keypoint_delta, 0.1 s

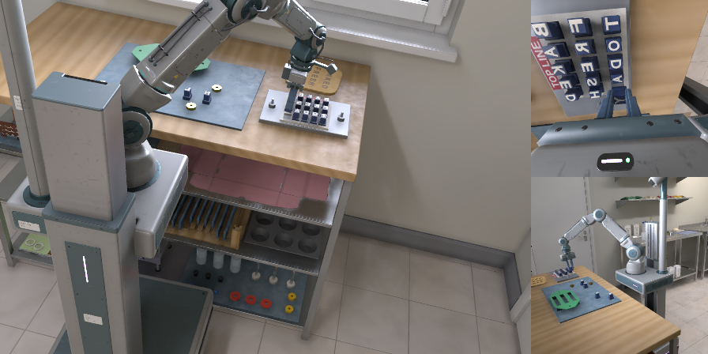R 177 901 1393, -11 99 -6, -17 -8 -98, 20. Base. Camera 971, 7 65 76, 99 -11 0

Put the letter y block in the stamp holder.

R500515500497498481503501519 B500500500
